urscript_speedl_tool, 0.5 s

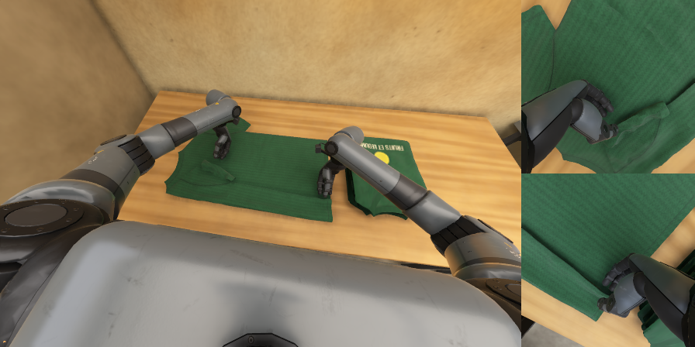R 244 627 251, -13 53 -84, 8 85 53, 25, tips 17 26 124, 25 67 125, 6 67 125, -14 67 121. L -181 627 420, -35 54 -77, -23 -84 -48, 24, tips 17 -26 123, 25 -67 124, 6 -67 125, -14 -67 121. Base. Head 9 62. Camera 671, 0 88 47, 100 0 0

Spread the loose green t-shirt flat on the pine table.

speedl(in_tool([0.001, 0.004, -0.067, -0.27, 0.01, 0.00]), a=5) # right
rq_move(189) # right
set_thumb([0.000, 0.000, 0.000]) # right
set_index([0.000, 0.000, 0.000]) # right
set_middle([0.000, 0.000, 0.000]) # right
set_ring([0.000, 0.000, 0.000]) # right
speedl(in_tool([-0.011, -0.005, -0.069, 0.28, 0.00, 0.00]), a=5) # left
rq_move(190) # left
set_thumb([0.000, 0.000, 0.000]) # left
set_index([0.000, 0.000, 0.000]) # left
set_middle([0.000, 0.000, 0.000]) # left
set_ring([0.000, 0.000, 0.000]) # left
set_base([0.000, 0.000, 0.000])
set_head([0.00, 0.00])
